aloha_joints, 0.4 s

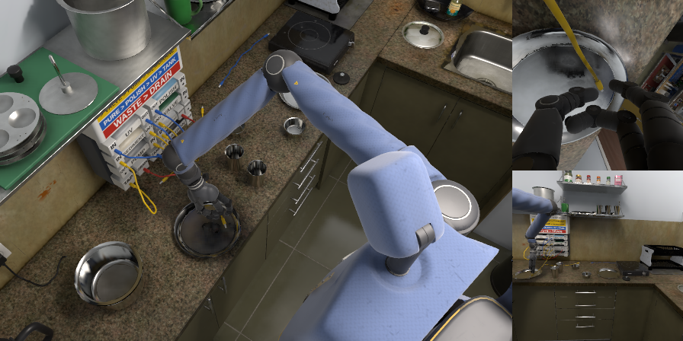R joints 93 8 -127 86 -67 25 -56, 668 -28 48, -39 -14 -91, -68 -62 38, 0, tips 0 -10 170, 15 28 178, -15 -26 119. Torso joints 861. Base. Camera 9 381 1502, 41 -37 -83, -67 -75 0
[1.622, 0.147, -2.222, 1.499, -1.173, 0.442, -0.975, 0.00, 0.000, -0.010, 0.170, 0.015, 0.028, 0.178, -0.015, -0.026, 0.119, 0.861, 0.000, 0.000, 0.000]

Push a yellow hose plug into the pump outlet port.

[1.629, 0.138, -2.231, 1.595, -1.152, 0.265, -0.871, 0.00, 0.000, -0.010, 0.169, 0.015, 0.029, 0.178, -0.015, -0.026, 0.119, 0.861, 0.000, 0.000, 0.000]
